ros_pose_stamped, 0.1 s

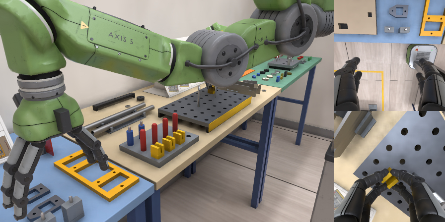R 510 -366 937, 1 -1 -100, -72 69 -1, 2, tips 19 -8 146, 18 10 146, -18 10 146, -18 -10 146. L 255 585 1052, 0 0 -100, 0 -100 0, 126, tips 18 74 147, 18 -74 147, -18 -74 147, -18 74 147. Base. Camera -111 759 1322, 58 -72 -38, -78 -63 -1
right_pose: {position: {x: 0.5103, y: -0.3664, z: 0.9372}, orientation: {x: -0.392, y: 0.920, z: -0.007, w: 0.001}}
right_gripper: {position: 0.0023}
right_thumb: {thumb_x: 0.0191, thumb_y: -0.0084, thumb_z: 0.1458}
right_index: {index_x: 0.0184, index_y: 0.0099, index_z: 0.1457}
right_middle: {middle_x: -0.0184, middle_y: 0.0101, middle_z: 0.1457}
right_ring: {ring_x: -0.0184, ring_y: -0.0103, ring_z: 0.1457}
left_pose: {position: {x: 0.2550, y: 0.5853, z: 1.0524}, orientation: {x: -1.000, y: 0.000, z: 0.000, w: 0.000}}
left_gripper: {position: 0.1261}
left_thumb: {thumb_x: 0.0184, thumb_y: 0.0740, thumb_z: 0.1466}
left_index: {index_x: 0.0184, index_y: -0.0741, index_z: 0.1465}
left_middle: {middle_x: -0.0184, middle_y: -0.0741, middle_z: 0.1465}
left_ring: {ring_x: -0.0184, ring_y: 0.0741, ring_z: 0.1465}
base: {forward: 0.0000, left: 0.0000, turn_left: 0.000}

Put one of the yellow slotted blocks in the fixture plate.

right_pose: {position: {x: 0.5101, y: -0.3664, z: 0.9370}, orientation: {x: -0.392, y: 0.920, z: -0.006, w: 0.001}}
right_gripper: {position: 0.0000}
right_thumb: {thumb_x: 0.0181, thumb_y: 0.0016, thumb_z: 0.1408}
right_index: {index_x: 0.0194, index_y: -0.0061, index_z: 0.1377}
right_middle: {middle_x: -0.0174, middle_y: -0.0049, middle_z: 0.1387}
right_ring: {ring_x: -0.0174, ring_y: 0.0057, ring_z: 0.1387}
left_pose: {position: {x: 0.2549, y: 0.5852, z: 1.0524}, orientation: {x: -1.000, y: 0.000, z: 0.000, w: 0.000}}
